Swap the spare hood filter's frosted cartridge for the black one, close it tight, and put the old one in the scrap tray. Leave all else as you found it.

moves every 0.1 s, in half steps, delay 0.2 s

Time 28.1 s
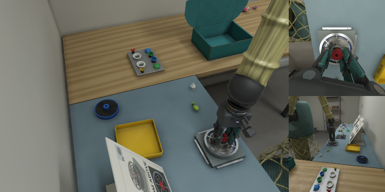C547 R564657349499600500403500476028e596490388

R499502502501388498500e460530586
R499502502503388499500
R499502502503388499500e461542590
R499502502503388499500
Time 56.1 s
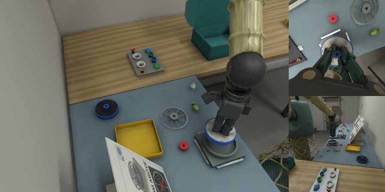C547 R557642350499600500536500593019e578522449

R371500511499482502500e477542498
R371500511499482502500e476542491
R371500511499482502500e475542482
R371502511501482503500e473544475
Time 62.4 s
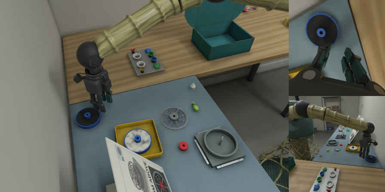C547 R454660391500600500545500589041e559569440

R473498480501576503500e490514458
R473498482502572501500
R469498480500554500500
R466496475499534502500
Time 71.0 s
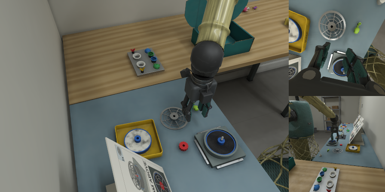C547 R536648373500600499595500530049e583523460

R462568533e477544500
R484560514e480532491
R497538503502500501503e486518491
R501520498501502503503e492508493
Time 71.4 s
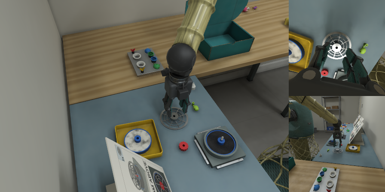C547 R526660381501600500595500530049e579532463

R501510498
R500504500500500500500
hold
hold
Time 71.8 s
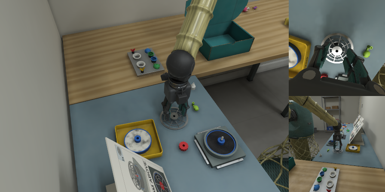C547 R526663382500600500596500529052e578533462

R501500498
hold
hold
hold
R503512499500500500495
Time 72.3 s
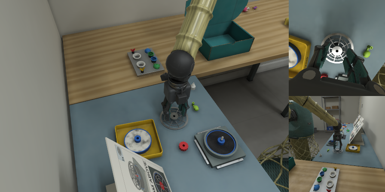C547 R526663381500600500596500529052e578533462

R503524499
R501526498
R499516497
R501508498
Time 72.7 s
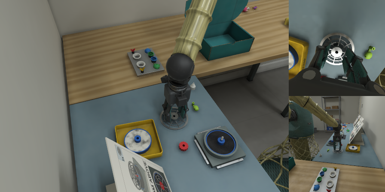C547 R526667381500600500596500529047e576535461

R502504501
hold
hold
R500500500500500500470
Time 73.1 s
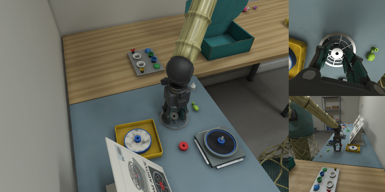C547 R526668381500600500596500529047e576535460

hold
hold
hold
R501500498
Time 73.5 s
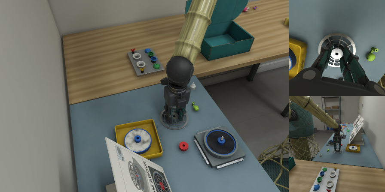C547 R526668381500600500596500529031e576536461

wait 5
R500502500
hold
hold
R500480500
R503452497e516478510
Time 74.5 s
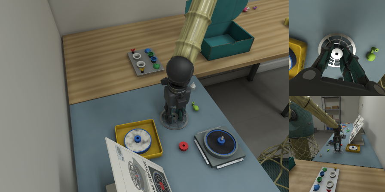C547 R526668381500600500596500529030e576536460

R516422485e526460511
R532406471e530446505
R554416451e526442488
R575438434e517446472
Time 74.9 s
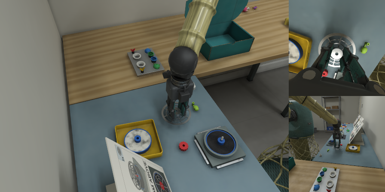C547 R530653378499600500596501529030e581527462

R587462423e507454456
R591478418e500462447
R591486420e496468441
R583492428e494472440
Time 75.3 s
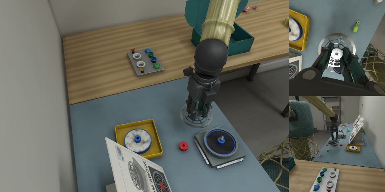C547 R548644363499600500596501529029e583516453

R566508441e490486445
R547526458e485500454
R525532477e484510469
R509528493e486512484
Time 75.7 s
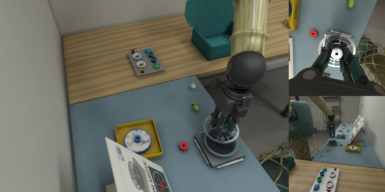C547 R562644351500600500596500529029e582512443

R503518499e491510495
R500508500e497504497
R500502500e499500497
R500500500
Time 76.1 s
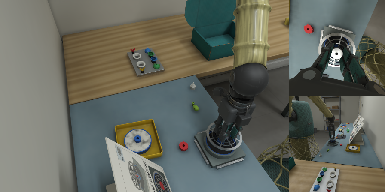C547 R564650349500600500596500529029e579514439

hold
hold
R500514500
R500530500
R501534498e486518486
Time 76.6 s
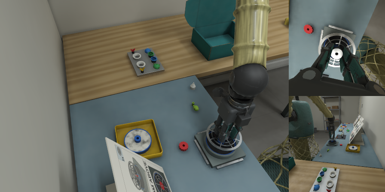C547 R564650349500600500596500529029e579514438

R501528498e487516489
R500526500e489514490
R500524500e489514490
R500516500e494508494
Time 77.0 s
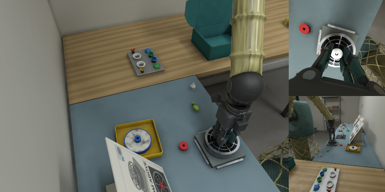C547 R564657349500600500596500529029e576518435

Re499502497
hold
hold
R500504500
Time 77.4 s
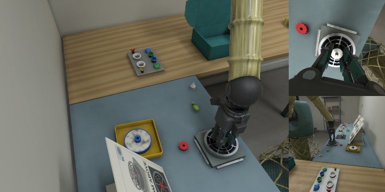C547 R564659349501600500596500529029e575519435

R500502500501500503518
hold
R500504500500500500500
hold
hold
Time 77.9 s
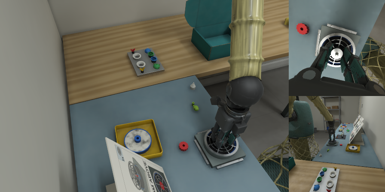C547 R564659349500600500596500529045e575518434

hold
hold
hold
R502478501
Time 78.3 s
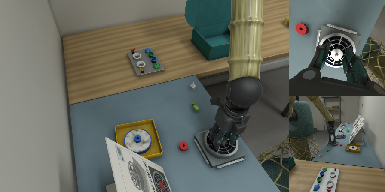C547 R564660349500600500596500529047e575518434

R498454499e518480521
R482440498e519482530
R458444500e515490529
R426470499e498512516
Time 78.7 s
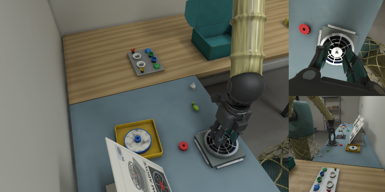C547 R564655349500600500596500529047e577516436

R403500497500500500503e480534503
R394522498e470546494
R398532499e468550488
R426548499e468550482
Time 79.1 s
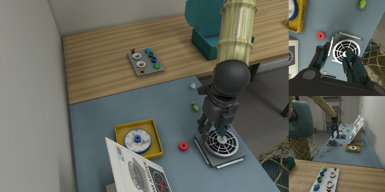C547 R549648349500600500596500529047e577518440

R458560498e471544479
R484552498
R496534501
R500516500
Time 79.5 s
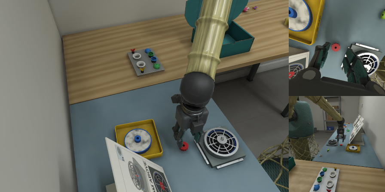C547 R532659348501600500596499529050e569531436

R500508500
R500504500500500500500
hold
hold
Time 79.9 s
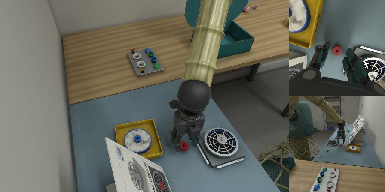C547 R531663348500600500596500529050e569532435

R503516499500500500495
R503530499
R500530500
R500520500
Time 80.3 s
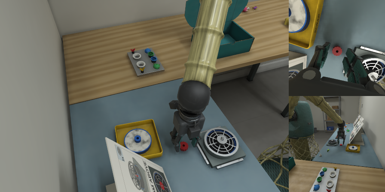C547 R532664348500600500596500529050e568532435

R503512499e496510501
R503506499
R500502500
hold
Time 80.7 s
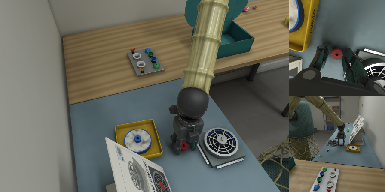C547 R532669348500600500596500529045e567535434

R501500498500500500471
hold
R500500500
hold
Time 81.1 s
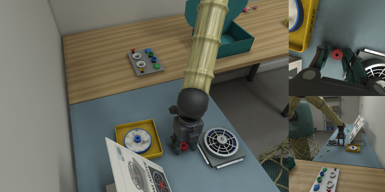C547 R532669348500600500596500529033e566535434

hold
hold
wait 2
R503474499500486500500
R506448500500468500500
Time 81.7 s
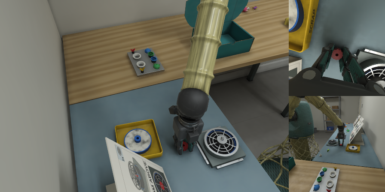C547 R532670348500600500596500529026e566535434

R519428500500448500500e521474535
R536422500500430500500e524476545
R557434501501422498500e523478542
R574448501501422498500e522480538
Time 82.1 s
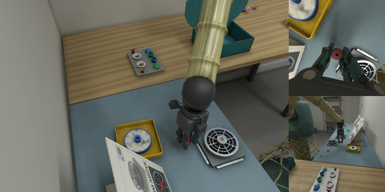C547 R535658348499600500582501557026e570531438

R587462500501422498500e519486535
R589474500501422498500e515492529
R582494502501426498500e508502520
R570510500501434498500e498512510
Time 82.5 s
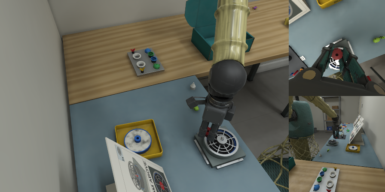C547 R554646349499600500528500596026e576526449

R542524500501460498500
R515530499501484498500
R503522499
R500510500
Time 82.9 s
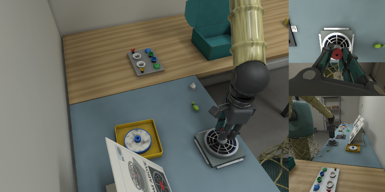C547 R564650349499600500496500600026e575527450

hold
hold
hold
R501512498
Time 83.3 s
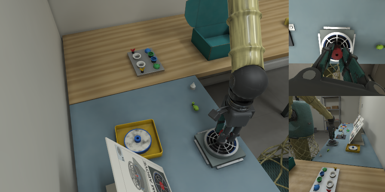C547 R564652349500600500495500600026e574529449

R501520498
R500522500
R500522500
R500524500
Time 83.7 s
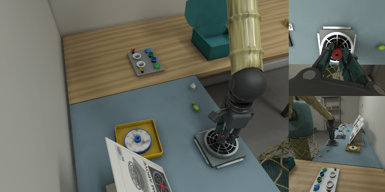C547 R564654349500600500496500600026e573530448

hold
hold
R500516500e494516504
R500508500
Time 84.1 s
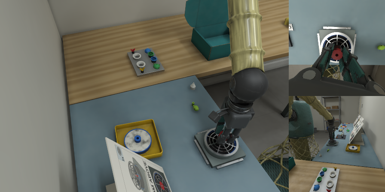C547 R564654349499600500495500600026e573529448

R498502499
R498498499
R498496499
hold
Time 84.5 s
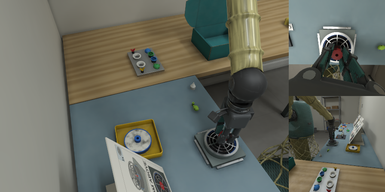C547 R564654349500600500495500600026e573530448

hold
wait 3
R500502500498500499500
R500506500
R500510500
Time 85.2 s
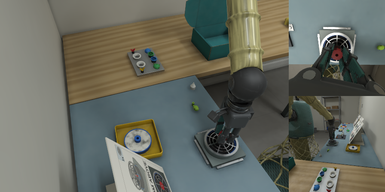C547 R564653349500600500495500600026e573530448

R501510498
R501508498
hold
hold
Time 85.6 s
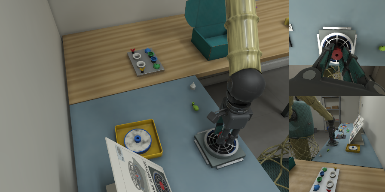C547 R563655349500600500495500600026e573531448

R501500498
hold
hold
R501498498500528500500e501496496
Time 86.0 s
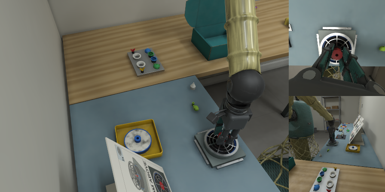C547 R563656349500600499495501600026e573531448

R500498500500558500500
R500498500502580501500e505480487
R500498500502594501500
R500498500502600501500e506472479
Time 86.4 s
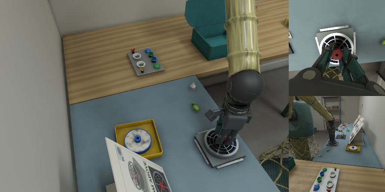C547 R563656349500600499524501597026e573529447

R500498500502600501500
R500498500502602501500e508468473
R500498500502604501500
R500498500502606501500e512466468
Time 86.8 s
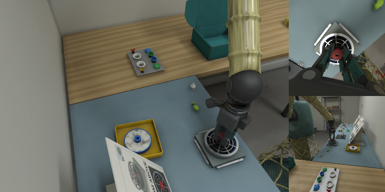C547 R563656349500600499585500553026e575523442

R500498500502606501500
R500496500502606501500e514462461
R500496500502604501500
R498496499502606501500e518458451
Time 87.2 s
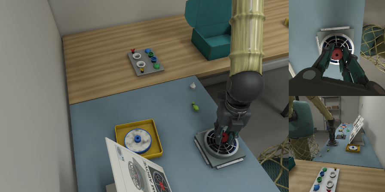C547 R564656349500600499597500475026e578515434

R499496497502608501500
R499496497502610501500e524452439
R499496497502610501500
R499496497500610500500
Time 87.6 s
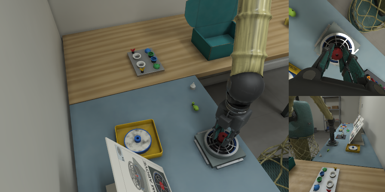C547 R564656349500600499556499417026e581508426

R499496497500610500500e531456426
R499496497502610501500
R499494497500610500500e535464421
R499494497500610500500e535470426
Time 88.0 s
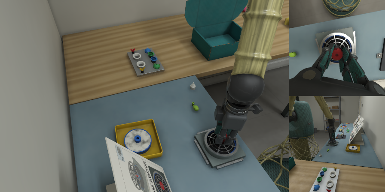C547 R564656349500600499465499406026e589496406

R499494497502610501500e535474426
R499494497502610501500
R498494495500610500500
R498494495500610500500e533484433
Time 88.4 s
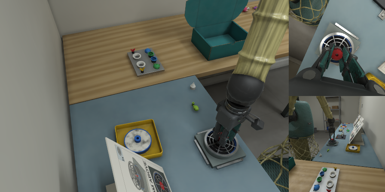C547 R564656349500600499407500464026e596490390

R499494497500610500500
R499494497500592500500e526492452
R499494497500550500500
hold
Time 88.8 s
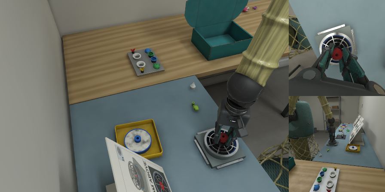C547 R564657349500600500411500545026e602488376

hold
R499492497500486500514
R499490497500466500500
R498490499500432500500e486498544
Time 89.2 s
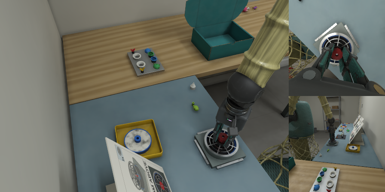C547 R564657349500600500418500557026e602488375

R502498501500400500500e472506560
R501502503500386500500
R502502501501384498500e468518571
R500500500501386498500e464522581
